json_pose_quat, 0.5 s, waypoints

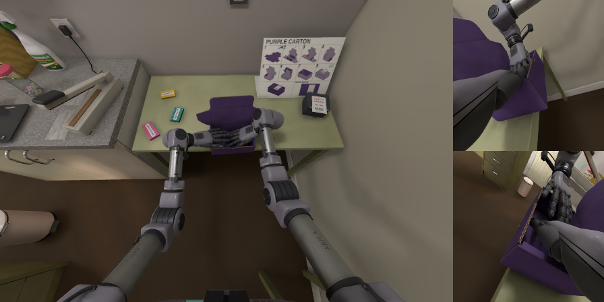R 586 -104 777, -3 -6 -100, 0 100 -6, 30, tips 56 104 74, 30 143 97, 5 154 102, -20 145 97, -44 123 85. L 563 73 791, 3 -32 -95, -36 88 -31, 29, tips 60 -102 74, 30 -140 101, 5 -153 102, -20 -145 97, -44 -123 84. Base. Head 0 66. Camera 221 1 1512, 41 0 -91, 0 -100 0
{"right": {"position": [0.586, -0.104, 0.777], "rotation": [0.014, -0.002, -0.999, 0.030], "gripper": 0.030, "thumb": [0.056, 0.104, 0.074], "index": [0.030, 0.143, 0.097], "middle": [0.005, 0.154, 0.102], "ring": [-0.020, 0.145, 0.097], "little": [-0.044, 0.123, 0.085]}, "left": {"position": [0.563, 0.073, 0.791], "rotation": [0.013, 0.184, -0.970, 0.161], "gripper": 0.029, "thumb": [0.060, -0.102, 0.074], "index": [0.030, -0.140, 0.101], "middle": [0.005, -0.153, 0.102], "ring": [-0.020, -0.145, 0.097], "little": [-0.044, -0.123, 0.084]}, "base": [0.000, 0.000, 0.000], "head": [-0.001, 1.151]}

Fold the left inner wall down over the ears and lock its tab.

{"right": {"position": [0.583, -0.110, 0.770], "rotation": [0.021, -0.005, -0.998, 0.058], "gripper": 0.014, "middle": [0.005, 0.129, 0.122], "little": [-0.044, 0.124, 0.084]}, "left": {"position": [0.558, 0.073, 0.786], "rotation": [0.033, 0.191, -0.969, 0.155], "gripper": 0.028, "thumb": [0.052, -0.104, 0.076], "index": [0.031, -0.143, 0.097], "ring": [-0.021, -0.145, 0.097], "little": [-0.044, -0.120, 0.088]}}
